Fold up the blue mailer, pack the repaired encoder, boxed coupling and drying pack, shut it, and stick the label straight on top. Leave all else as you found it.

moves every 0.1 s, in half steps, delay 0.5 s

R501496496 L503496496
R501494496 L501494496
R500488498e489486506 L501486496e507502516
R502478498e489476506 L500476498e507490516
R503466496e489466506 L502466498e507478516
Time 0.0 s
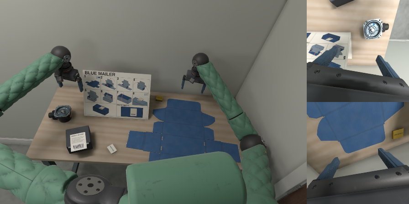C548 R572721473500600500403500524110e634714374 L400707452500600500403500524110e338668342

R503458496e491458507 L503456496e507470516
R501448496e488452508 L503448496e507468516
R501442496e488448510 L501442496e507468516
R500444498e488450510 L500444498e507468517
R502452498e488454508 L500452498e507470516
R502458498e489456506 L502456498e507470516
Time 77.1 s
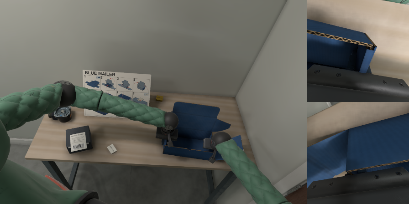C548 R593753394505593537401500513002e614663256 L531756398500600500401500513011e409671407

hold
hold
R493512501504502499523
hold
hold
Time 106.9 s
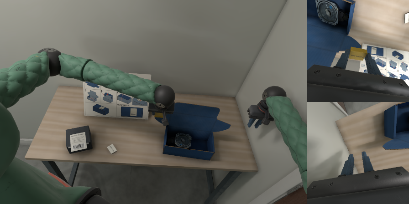C548 R636705398500600500401500512023e622639271 L518699403500594534400498507045e397641423

L619548516502504493500e604520453
L616548515e603518449
L616546515503502495500e608516442
L604540513503502495500e598514443
L591534513503504495500e586512444
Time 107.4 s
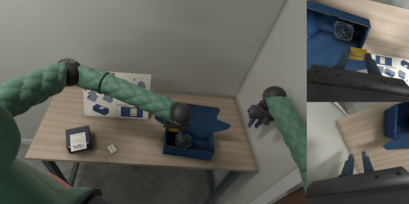C548 R636706398500600500401500512023e622639272 L540710394503594535400500509045e416648416

L571528511e573510450
L552520509502502496500
L528508506
hold
hold
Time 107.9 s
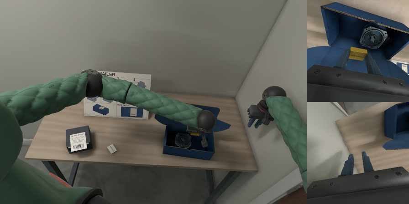C548 R636705398500600500401500512023e622639271 L569723398507593536401503511045e440652405

hold
L494522499
L494552499
L494578499e518538465
L497584500e522538461
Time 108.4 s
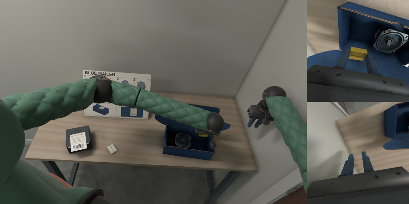C548 R636705398500600500401500512023e622639271 L579727399509593537401505512045e450653399

L496584498e522538458
L497574497e522538458
L499552498e522528464
L496538498e521522469
L496516498
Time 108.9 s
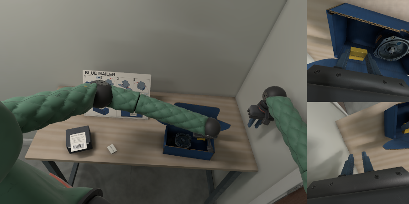C548 R636705398500600500401500512023e622639271 L578739400509593537401505512045e450658396

hold
hold
L499496498499500498509
hold
hold
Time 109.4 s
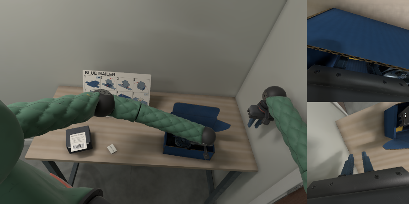C548 R636705398500600500401500512023e622639271 L578754400509593537401505512045e452665390

hold
L496492498
L496472498
L497448500
L497420500e510468512
L497402500e508458519
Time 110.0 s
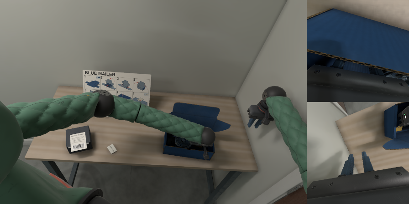C548 R636705398500600500401500512023e622639272 L579755400510593536401505512054e452665390

L496400498e510458518
L492414496500500500508e507468515
L477432498498496501500
L459452497497492500500
L435474494494488499500
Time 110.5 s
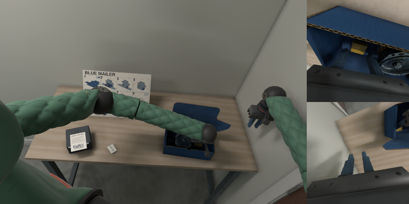C548 R636705398500600500401500512023e622639271 L578746400510593536401506512054e450662393

L414488493492484499500e444514526
L391498491490480500500e425522528
L379498491489478499500e412526528
L366500489487476497500e398532527
L366498489486474499500e395530524
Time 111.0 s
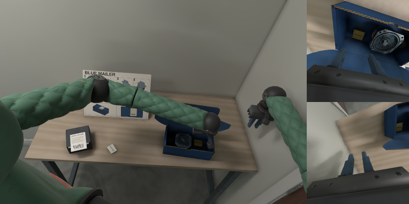C548 R636705398500600500401500512023e622639272 L575727399509593536401506510062e446654401

L366500489487474500500e395530517
L366500489487476500500e391528512
L366500489487476500500e387526508
L362502487486474499500e382524504
L368500487486474499500e385520499
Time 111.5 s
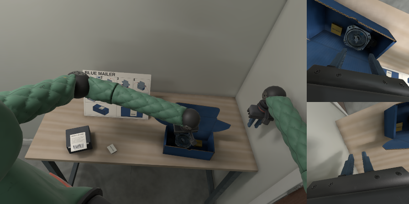C548 R636705398500600500401500512023e622639271 L548725397505596529401508492062e422659410

L366500489487474500500e381516494
L366500489487476500500e379512491
L369498489486476499500e378506487
L372498489489476499500e379502483
L376500488489476499500e383498477
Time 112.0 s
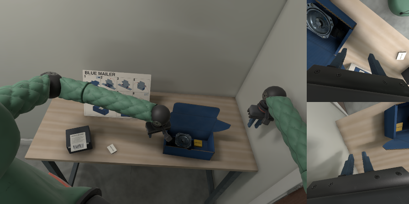C548 R636705398500600500401500512023e622639271 L514725394501598518405507470062e390665413

L395512488489480499500e402500475
L410524491490484500500e416502473
L434542495493488501500e443508475
L458556496497492500500e465516477
L480558498e489520483
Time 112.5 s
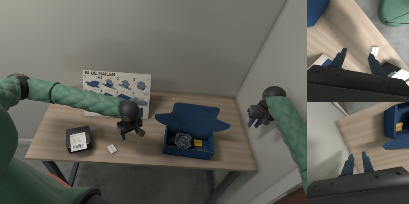C548 R636705398500600500401500512023e622639271 L481725391500600508414504449062e356667410

L490546498500498500500e501518489
L496524498
hold
hold
hold
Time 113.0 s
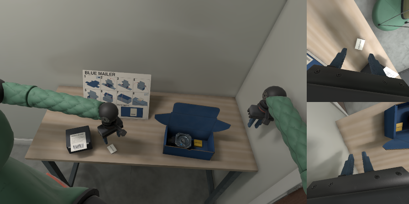C548 R636705398500600500401500512023e622639272 L461733389500600501422500438062e336669403

L497522500500504500500
L497546500500506500500
L496564498499506498500
L497564500499506498497e512518493
L496556498
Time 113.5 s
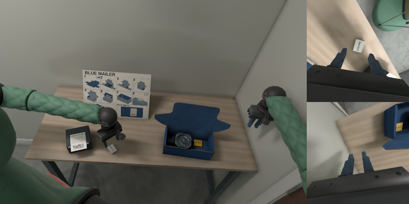C548 R636705398500600500401500512023e622639272 L460740389500600500422500437062e335671401

L497540500
L496520498500500500497
hold
L499498498502500499497
hold
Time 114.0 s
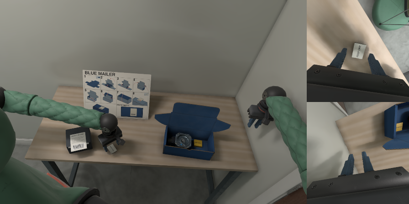C548 R636705398500600500401500512023e622639272 L460753389500600500419500441062e335674398

L497498500500500500497
hold
L497496500500500500497
hold
L499498498500500500497
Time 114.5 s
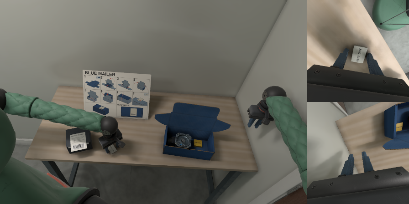C548 R636705398500600500401500512023e622639272 L460757389500600500419500441052e336676397

hold
L499498498500500500497
hold
L497498500500500500497
hold
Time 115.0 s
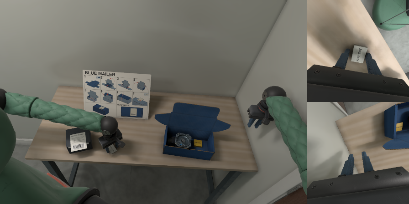C548 R636705398500600500401500512023e622639272 L460757389500600500419500441046e336676397

L496498498502500499497
hold
L497498497500500500497
hold
hold
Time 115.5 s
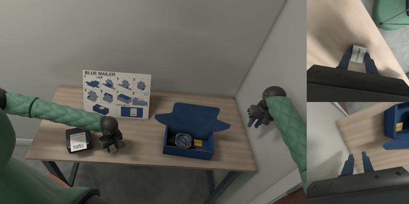C548 R636705398500600500401500512023e622639272 L460757389500600500419500441037e336676398

hold
hold
L497474500
L497446500
L497412500e501468523
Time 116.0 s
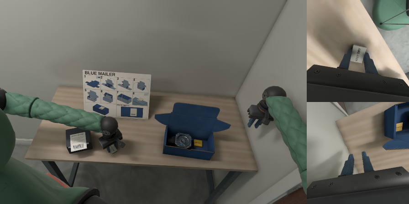C548 R636705398500600500401500512023e622639272 L460757389500600500419500441034e336676397

L499398498e504462527
L507392499e511462530
L517402499500504500500e526472528
L541424497500508500500e551484530
L564448496500512500500e577496530
L590470496500516500500e601504528
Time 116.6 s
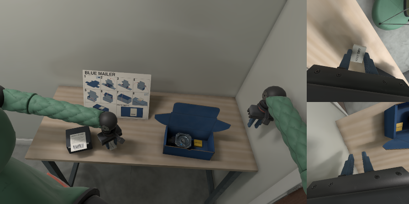C548 R636705398500600500401500512023e622639272 L460745389500600500419500441034e335673399

L604488494500520497500e613510524
L616498495500522497500e625512519
L623498495500524497500e631510514
L630496494500526497500e641504511
L629498492502524499500e637502503
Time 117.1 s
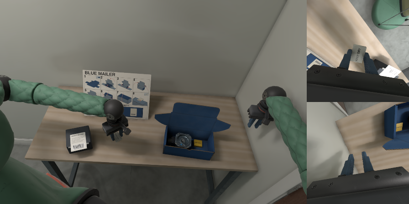C548 R636705398500600500401500512023e622639272 L470726389500600500416501446034e343667406

L629500492500524497500e636498499
L633498494502524496500e637492493
L627498497502524496500e632490487
L630496494502526496500e637488481
L631496496500526497500e635486475
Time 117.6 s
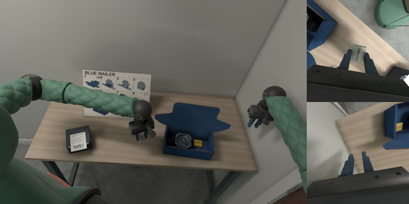C548 R636705398500600500401500512023e622639272 L498725388502600500407502463034e373669411

L630496494500524497500e637484468
L627498494502524496500e633480463
L621498496502524496500e626478458
L608496496502520496500e615482454
L593496496500516497500e602482454
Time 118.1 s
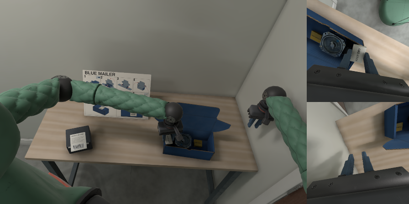C548 R636705398500600500401500512023e622639271 L536726387503600500401503486034e405667410

L573496497500514497500
L553496498500512497500
L527496498
L507496499502502499500
hold
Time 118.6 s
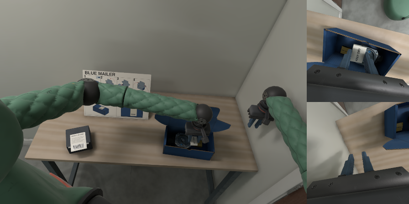C548 R636705398500600500401500512023e622639271 L565726387504600499400504504034e436661402

hold
L497518500
L497540500
L496560498
L497570500e520528468
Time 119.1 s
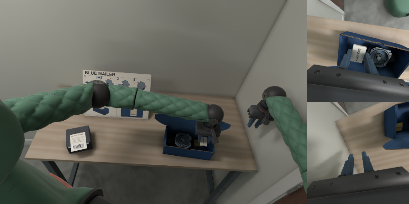C548 R636705398500600500401500512023e622639271 L577726387505600499401505513034e447659397

L496576498e523528465
L497576500e523528462
L496566498e525526461
L496556498e525522464
L497538500
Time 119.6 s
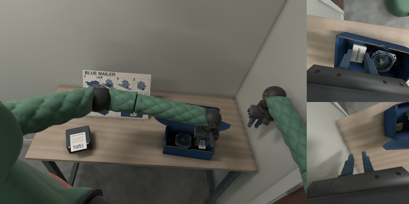C548 R636705398500600500401500512023e622639271 L577734387505600499401505513034e448662395

L496528498
L499512498
hold
L497496500
hold
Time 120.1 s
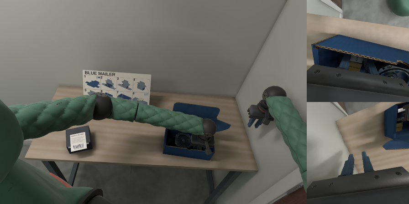C548 R636705398500600500401500512023e622639271 L577753387505600499401505513034e449669389

hold
Re488528517
Re481546518
Re477558519
Re475556520
Re474558522
Re472558523
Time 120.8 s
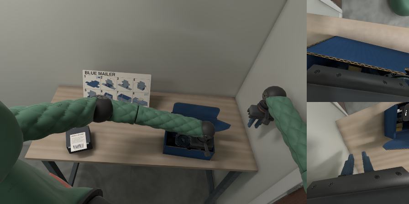C548 R636705398500600500401500512023e622639272 L577756387505600499401505513034e450671387

Re469560525
Re472550526
hold
hold
hold
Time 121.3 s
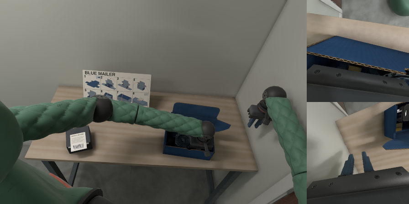C548 R636705398500600500401500512023e618650272 L577756387505600499401505513034e450671387

hold
L499494498500500500509
R496496498500500500476 L499490498
R491496502501496502500 L497470500
R485496507501490502500 L496446498
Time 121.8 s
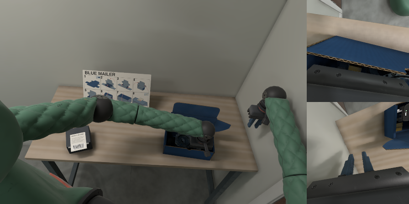C548 R636705398500600500401500512023e614659273 L577756387505600499401505513034e450671387

R479496512503484503500 L496414498e508468516
R474496516503478503500 L497394497e509456524
R470496517504474505500 L497384500
R465496521502470506500 L490388500503500500460
R462496523504466507500 L475394508504500502460
R461498525504466507500 L460402515506500501460e482458535
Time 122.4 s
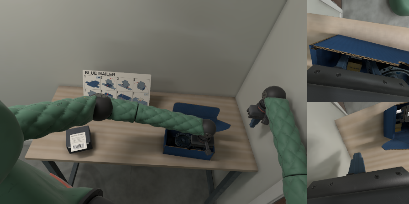C548 R635705399499600500401499510000e614659273 L577753387505600499401505513043e449669389

R464498522504468505500 L444400523508500501460e469452544
R464496522504470505500 L432394528510500502480e461450547
R466498518504472505500 L425390531511498504500e457450546
R469502515502474506500 L425390531513498503500e456448544
R475510513501478504500 L430394529511500501500e458446540
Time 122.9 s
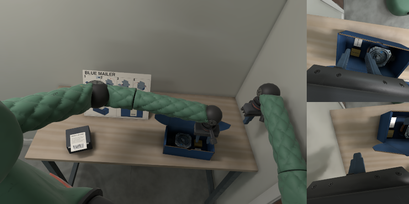C548 R627706404494600502401494485000e613660277 L575724387505600501401505513042e445659398

R479522512503480503500 L436404527510500502500
R485530507503486503500 L447422530508500504500
R490534503 L457438536507500502500
R496532501500498500500 L472462551504500502500
R497528500 L486482561
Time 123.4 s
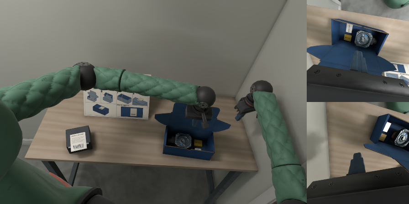C548 R619706409489599502409491460000e611661282 L559699394504599510401503512000e432646412

R499520498 L496500558501500502500
R497516497 L500506544e507494499
R497508497 L501502523
L499498508
hold
